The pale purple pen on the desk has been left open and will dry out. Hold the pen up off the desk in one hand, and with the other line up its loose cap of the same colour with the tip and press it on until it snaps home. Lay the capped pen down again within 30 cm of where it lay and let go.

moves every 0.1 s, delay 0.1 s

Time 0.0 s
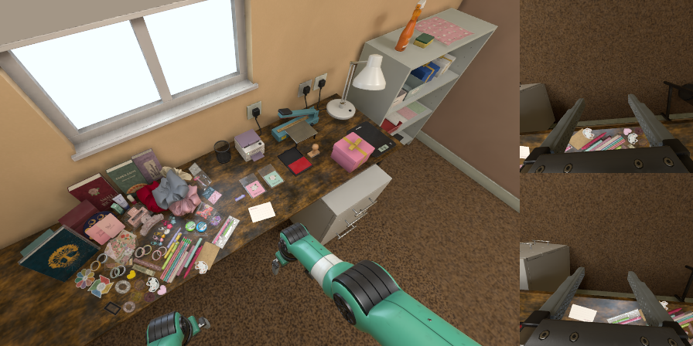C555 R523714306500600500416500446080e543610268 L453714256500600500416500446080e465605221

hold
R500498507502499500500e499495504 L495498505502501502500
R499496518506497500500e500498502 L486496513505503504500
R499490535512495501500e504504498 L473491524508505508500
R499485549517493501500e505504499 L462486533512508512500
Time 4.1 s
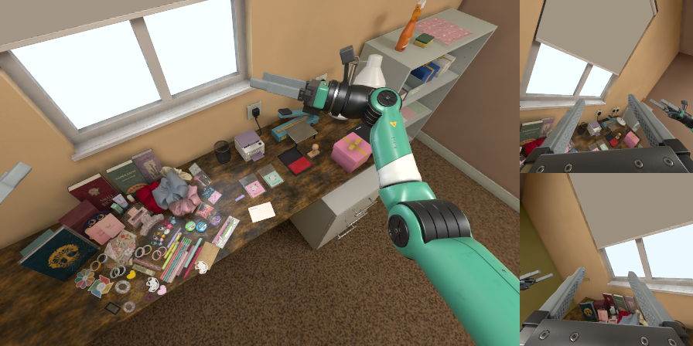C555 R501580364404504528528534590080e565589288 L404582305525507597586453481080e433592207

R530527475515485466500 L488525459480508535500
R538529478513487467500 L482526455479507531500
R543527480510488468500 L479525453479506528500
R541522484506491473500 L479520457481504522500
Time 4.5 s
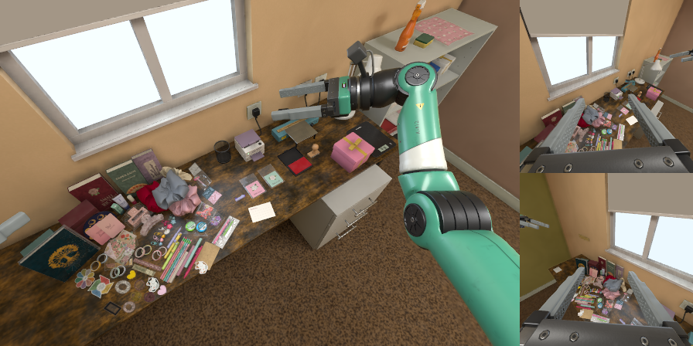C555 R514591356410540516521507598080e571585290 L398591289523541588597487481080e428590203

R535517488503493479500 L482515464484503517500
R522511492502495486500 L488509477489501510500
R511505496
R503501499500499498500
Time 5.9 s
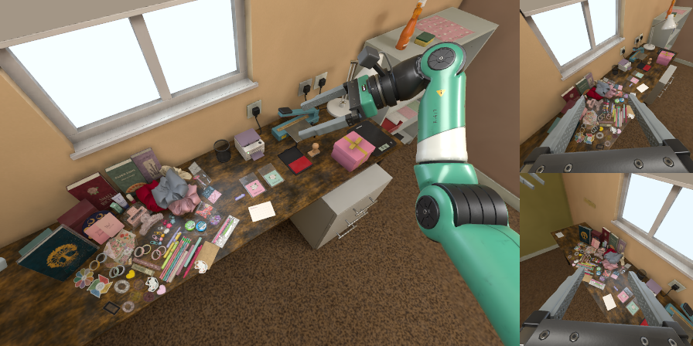C555 R524595352419557512515500599080e573583290 L393595279517558580598500480080e426588201

R500520500e500521500 L500521500e500521500
R500524500e500524500 L500524500e500524500
R500527500e500526500 L500527500e500526500
R500530500e500528499 L500530500e501527499
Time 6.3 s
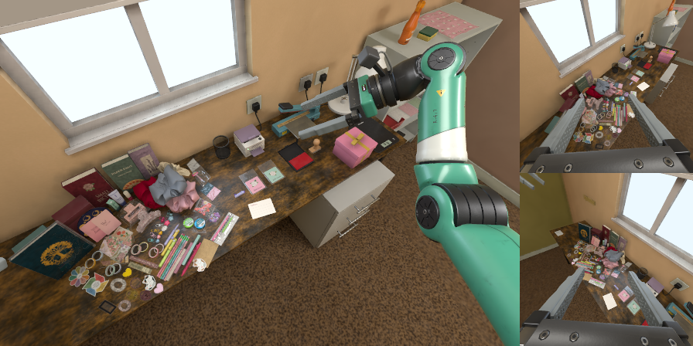C555 R524596352419557512515500599080e573583290 L393596279517558580598500480080e426588201

R500529500e500527499 L500529500e501527499
R500527500e500526499 L500527500e501526499
R500524500e500524500 L500524500e500524500
R500524500e500524500 L500524500e500524500
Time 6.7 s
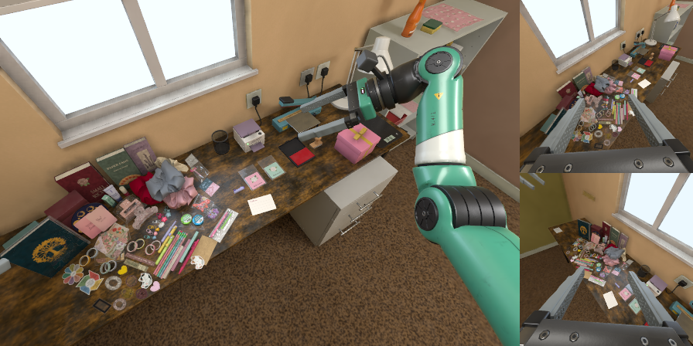C555 R524597352419557512515500599080e573584290 L393597279517558580598500480080e427589201

R500524500e500524500 L500524500e500524500
R500523500e500523500 L500523500e500524500
R500523500e500524500 L500524500e500524500
R500524500e500524500 L500524500e500524500
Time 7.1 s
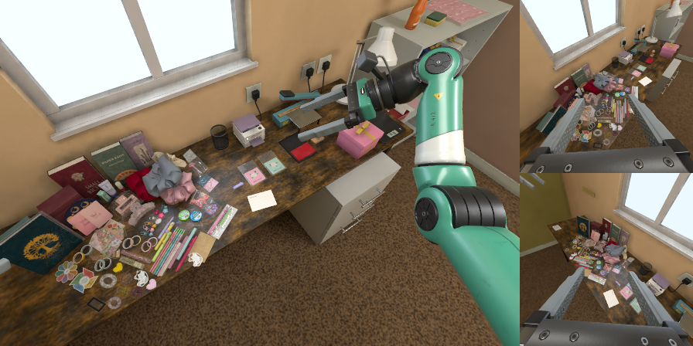C555 R524597352419557512515500599080e573584290 L393597279517558580598500480080e427589201

R500524500e500524500 L500524500e500524500
R500523500e500524500 L500523500e500523500
R500523500e500523500 L500523500e500523500
R500522500e500523500 L500523500e500523500
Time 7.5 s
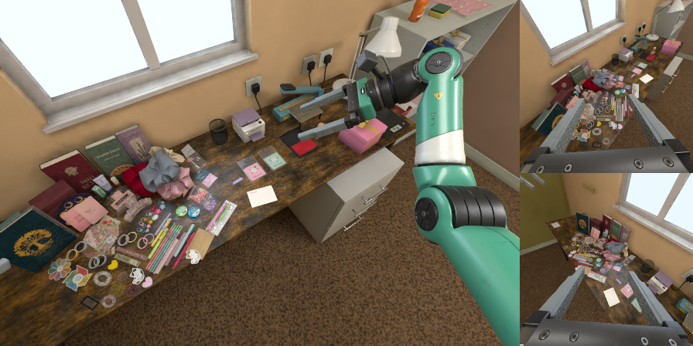C555 R524597352419557512515500599080e573584290 L393597279517558580598500480080e427589201

R500523500e500523500 L500523500e500523500
R500523500e500523500 L500523500e500523500
R500523500e500523500 L500523500e500523500
R500523500e500523500 L500523500e500523500
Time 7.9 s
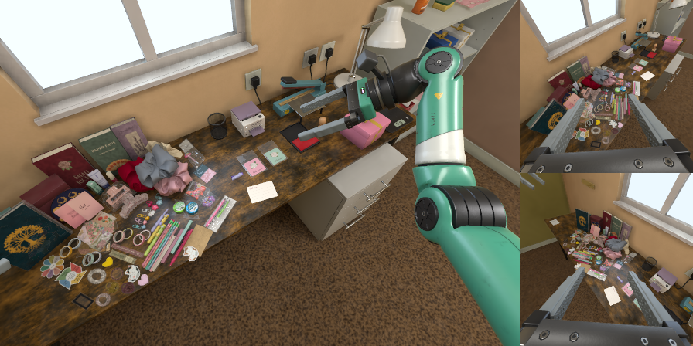C555 R524597352419557512515500599080e573584290 L393597279517558580598500480080e427589201

R500523500e500523500 L500523500e500523500
R500523500e500523500 L500523500e500523500
R500523500e500523500 L500523500e500523500
R500523500e500523500 L500523500e500523500
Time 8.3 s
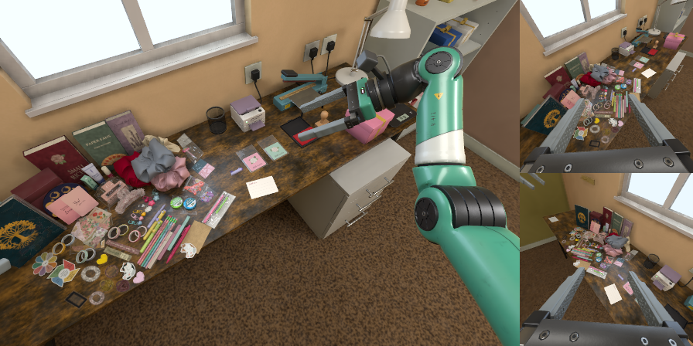C555 R524597352419557512515500599080e573584290 L393597279517558580598500480080e427589201

R500523500e500523500 L500523500e500523500
R500523500e500523500 L500522500e500523500
R500524500e500524500 L500524500e500524500
R500523500e500524500 L500523500e500524500
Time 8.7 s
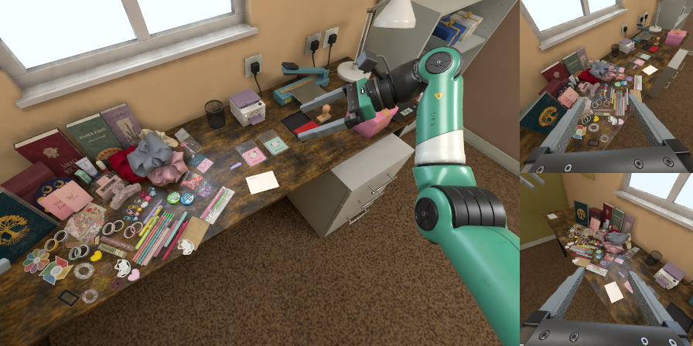C555 R524597352419557512515500599080e573584290 L393597279517558580598500480080e427589201

R500524500e500524500 L500524500e500525500
R500524500e500524500 L500524500e500524500
R500525500e500524500 L500525500e500524500
R500524500e500524500 L500524500e500524500
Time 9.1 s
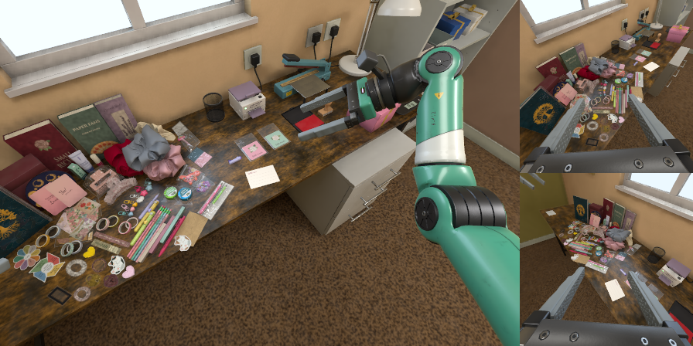C555 R524597352419557512515500599080e573584290 L393597279517558580598500480080e427589201

R500523500e500524500 L500523500e500524500
R500524500e500524500 L500524500e500524500
R500524500e500524500 L500524500e500524500
R500524500e500524500 L500524500e500524500
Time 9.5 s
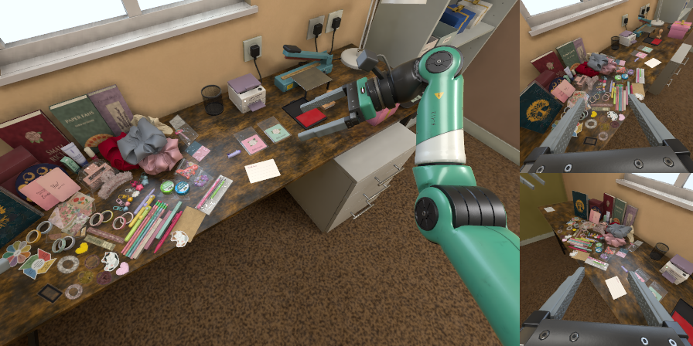C555 R524597352419557512515500599080e573584290 L393597279517558580598500480080e427589201

R500524500e500524500 L500525500e500525500
R500523500e500524500 L500524500e500524500
R500524500e500524500 L500524500e500524500
R500523500e500523500 L500522500e500523500
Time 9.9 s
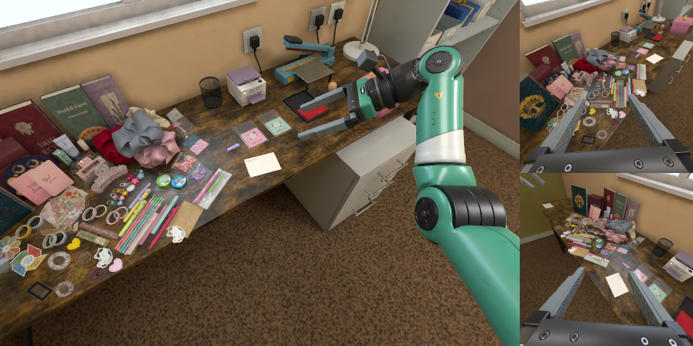C555 R524597352419557512515500599080e573584290 L393597279517558580598500480080e427589201

R500520500e500521501 L500519500e499521500
R500516500e500519501 L500516500e499519501
R500512500e500515501 L500512500e499515501
R500509500 L500509500
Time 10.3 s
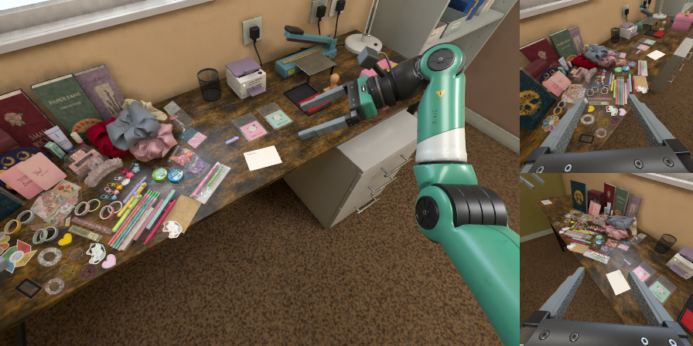C555 R524595352419557512515500599080e573583290 L393595279517558580598500480080e426588201

hold
hold
hold
hold
hold
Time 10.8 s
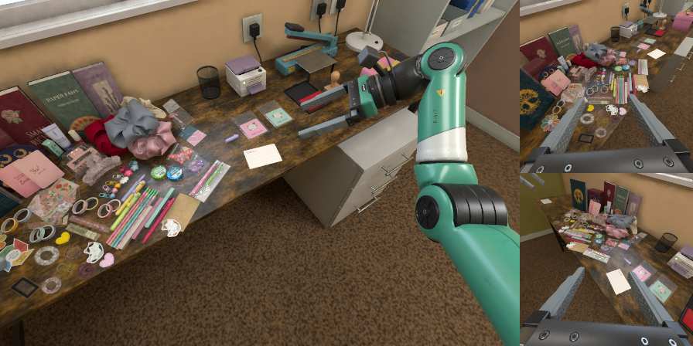C555 R524595352419557512515500599080e573583290 L393595279517558580598500480080e426588201

R500503500e500503500 L500503500e500503500
R500509500e500509500 L500509500e500509500
R500517500e500517500 L500516500e500517500
R500524500e500523500 L500523500e500523500
R500529500e500527499 L500529500e501527499
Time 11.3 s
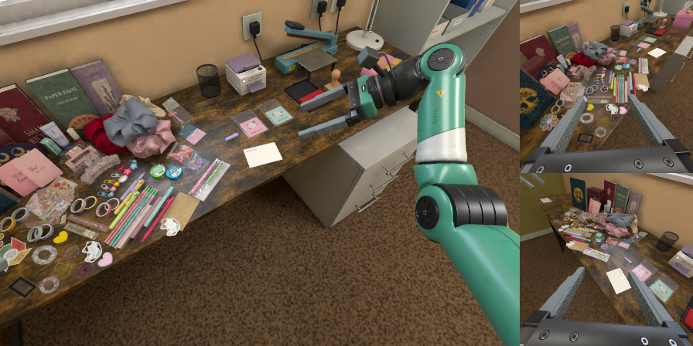C555 R524596352419557512515500599080e573584290 L393595279517558580598500480080e426589201

R500529500e500527499 L500530500e501527499
R500527500e500526499 L500528500e501526499
R500525500e500524500 L500525500e500524500
R500522501e500523500 L500522500e500523500
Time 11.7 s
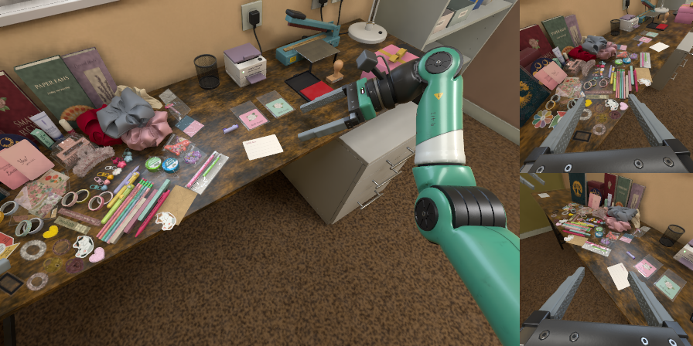C555 R524597352419557512515500599080e573585290 L393597279517558580598500480080e427590201

R500523500e500523500 L501523500e500524500
R500523500e500523500 L501523500e500523500
R500523500e500523500 L500523500e500522500
R500523500e500523500 L500523500e500522500
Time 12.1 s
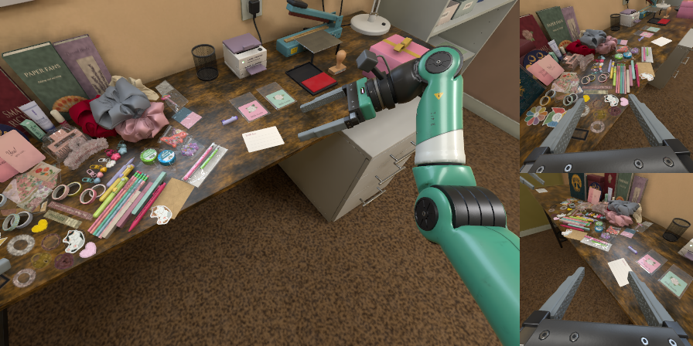C555 R524597352419557512515500599080e573585290 L393597279517558580598500480080e427590201

R500522500e500522500 L500522500e499522500
R500520500e500522500 L500521500e499522500
R500516500e500520502 L500516500e498520501
R500509500 L500509500
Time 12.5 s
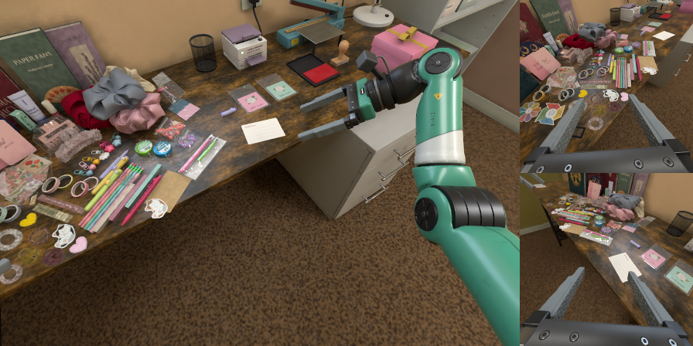C555 R524597352419557512515500599080e573584290 L393597279517558580598500480080e426590201

hold
hold
hold
hold
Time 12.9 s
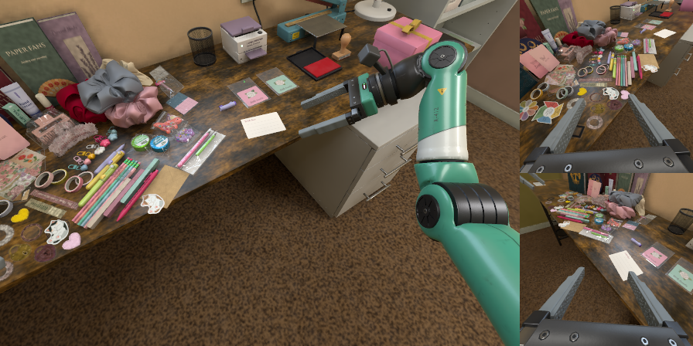C555 R524595352419557512515500599080e573583291 L393595279517558580598500480080e426588201

hold
hold
B502495505
B507485516
B513473530
